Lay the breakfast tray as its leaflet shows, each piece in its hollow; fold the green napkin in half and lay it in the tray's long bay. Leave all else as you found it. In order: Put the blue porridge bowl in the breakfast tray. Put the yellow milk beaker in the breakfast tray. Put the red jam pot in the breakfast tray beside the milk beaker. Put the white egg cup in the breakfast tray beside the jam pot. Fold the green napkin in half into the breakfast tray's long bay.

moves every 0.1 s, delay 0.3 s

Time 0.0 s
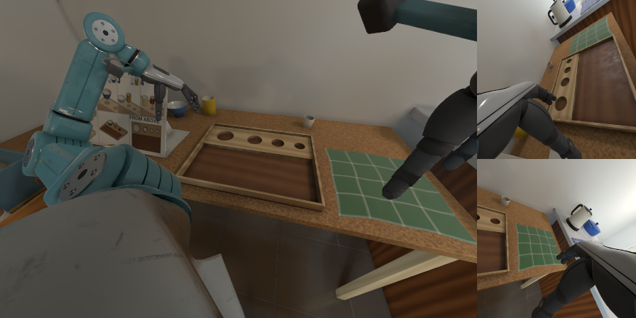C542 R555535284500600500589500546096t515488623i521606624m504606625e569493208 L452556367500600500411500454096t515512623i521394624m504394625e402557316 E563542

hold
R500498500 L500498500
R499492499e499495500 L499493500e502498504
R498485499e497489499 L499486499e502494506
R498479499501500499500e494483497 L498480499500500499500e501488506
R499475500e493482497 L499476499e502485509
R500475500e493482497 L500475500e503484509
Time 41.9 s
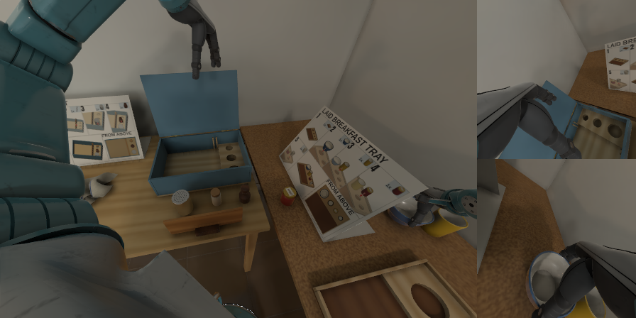C544 R635622330500600500545500590096t515486621i522608623m504601626e613553240 L467529366500600500475500403096t515512623i521394624m504394625e404518316 E529544

E395507
E428505
hold
hold
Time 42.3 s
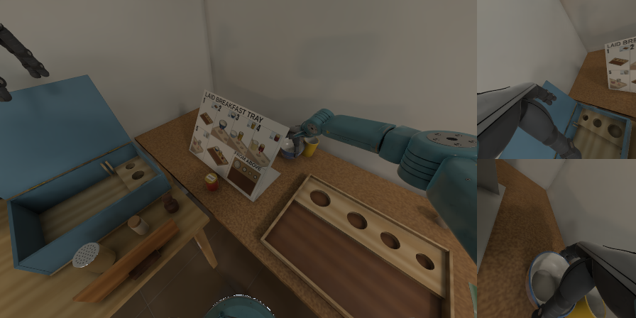C546 R560622387501600500490500599096t515486621i522608623m504601626e590553299 L399528327500600500531500405096t515512623i521394624m504394625e372517251 E497546

hold
hold
hold
hold
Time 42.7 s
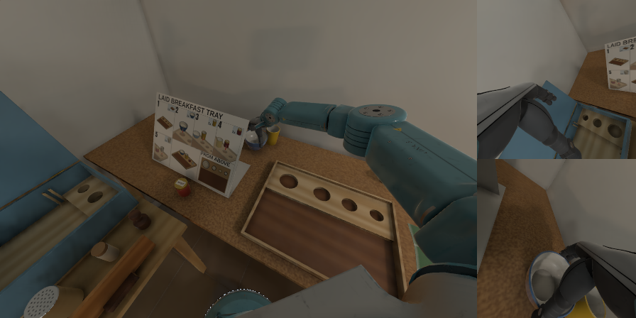C547 R519621398501600500465500594096t515486621i522607623m504601626e570552320 L378528300500600500554500416096t515512623i521394624m504394625e371516220 E483547

hold
R504493494
R508485487
R514475478500501500500
R518470470
R523469463500502500500
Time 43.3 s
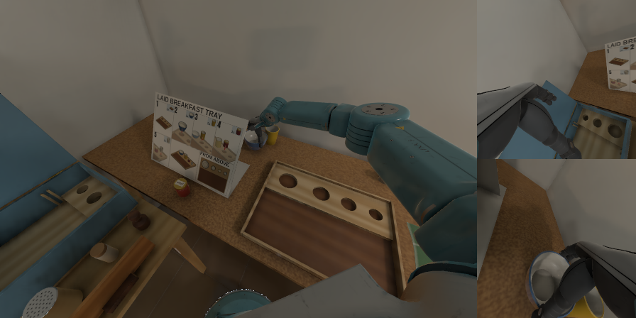C547 R519621397501600500465500594096t515486621i522607623m505601626e572552320 L378528300500600500554500416096t515512623i521394624m504394625e371516219 E482547

R525473458
R527481454499502500500
R529488453
R530494452499502500500
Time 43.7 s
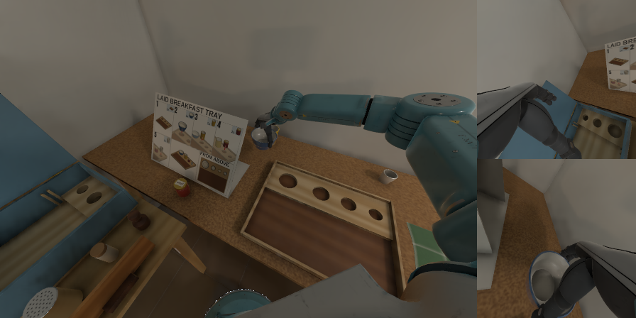C547 R526609385501600501467499594096t515486621i522607623m505601626e589544315 L378528300500600500554500416096t515512623i521394624m504394625e371516219 E482547

R529498451
R529504451499502500500
R527511455t500510502m500488500
R520524467499501500500
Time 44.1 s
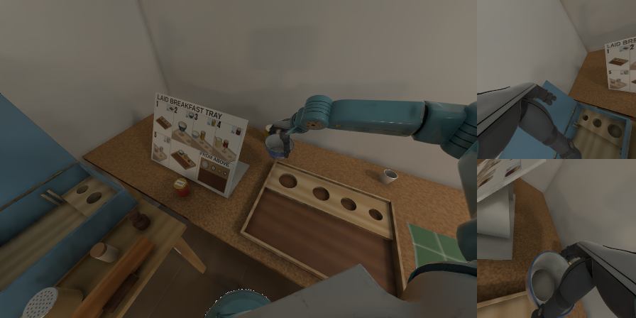C547 R538604366500600501469499595096t515486621i522607623m505601626e607541304 L378528300500600500554500416096t515512623i521394624m504394625e371516219 E482547

R512533481499501500500
R505532492
R501523498
R500512499
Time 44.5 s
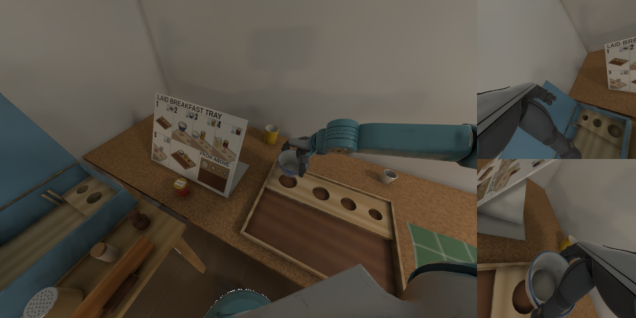C547 R549611347500600501471499596096t516486621i521607623m504601626e619543291 L378528300500600500554500416096t515512623i521394624m504394625e371517219 E482547

hold
R500500500
Rt497510502i499487504m501489500
hold
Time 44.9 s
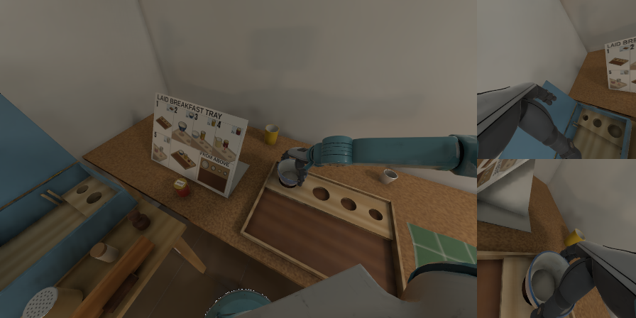C547 R550619345500600500472500596096t516486621i521607623m504601626e619546290 L378528300500600500554500416096t515512623i521394624m504394625e371516219 E482547

hold
R499501499
R498504498
R499507498
R500509499e498500503
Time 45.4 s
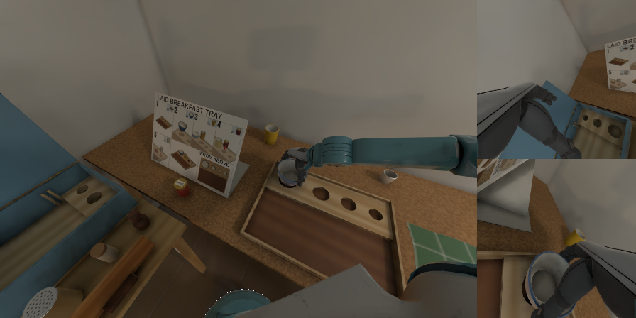C547 R550619345500600500472500596096t516486621i521607623m504601626e619546291 L378528300500600500554500416096t515512623i521394624m504394625e371516219 E482547

R500509499e498500503
R499508500e498501503
hold
R501502500
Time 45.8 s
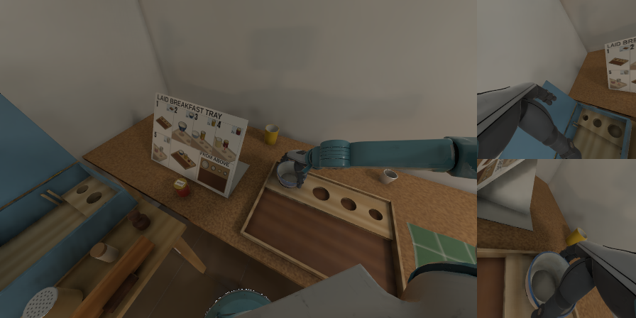C547 R550622345500600500472500596096t515485621i522607623m504601626e618546291 L378528300500600500554500416096t515512623i521394624m504394625e371516219 E482547

hold
hold
R501502500t499505501i499493502m501494500
Rt499500500i500500501m500499500
